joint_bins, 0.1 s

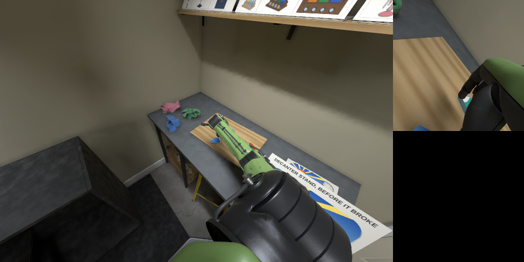R joints 17 41 72 -71 54, 497 -588 87, -6 -16 -99, 47 -88 11, 41, tips 15 9 124, 15 85 125, 7 44 74, -10 40 66. Torso joints 790. Base. Head -40 45. Camera 112 -58 730, 54 -45 -71, -64 -77 0

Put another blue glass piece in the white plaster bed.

129 124 125 126 126 108 128 128 128 128 128 128 128 128 128 128 128 128 128 128 128 128 128 128
